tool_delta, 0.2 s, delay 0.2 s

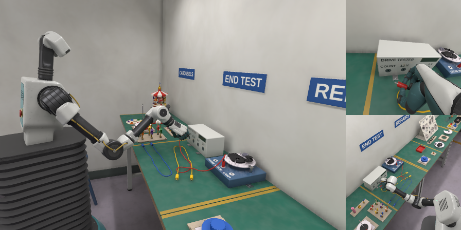R 59 428 1120, 7 92 39, 98 0 -19, 3, tips 18 34 106, 19 58 108, 6 45 65, -10 42 59, -21 40 53. Base. Camera 1281, 1 25 97, 100 -3 0

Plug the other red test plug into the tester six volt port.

R480509494485500534497t500502498i501496498m500500500r500500500l500500501 B500500500
